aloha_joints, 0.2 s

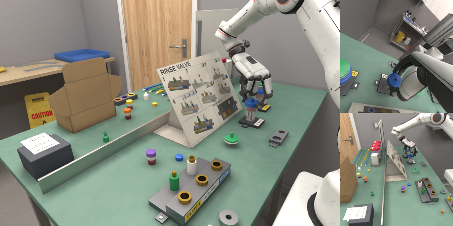R joints 39 43 70 -60 125 112, 439 -410 101, -1 0 -100, -98 22 1, 50, tips 20 31 176, 33 102 178, 9 103 178, -15 61 79, -31 60 72. Torso joints 515. Base. Camera 129 447 452, 60 -68 -42, -76 -65 -3
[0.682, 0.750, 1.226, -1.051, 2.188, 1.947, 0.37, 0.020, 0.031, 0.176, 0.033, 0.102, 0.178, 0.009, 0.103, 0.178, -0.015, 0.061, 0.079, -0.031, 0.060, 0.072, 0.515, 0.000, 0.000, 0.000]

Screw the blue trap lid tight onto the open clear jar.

[0.768, 0.837, 1.077, -0.969, 2.397, 2.133, 0.26, 0.025, 0.054, 0.171, 0.032, 0.092, 0.176, 0.009, 0.093, 0.175, -0.015, 0.061, 0.079, -0.031, 0.060, 0.072, 0.515, 0.000, 0.000, 0.000]
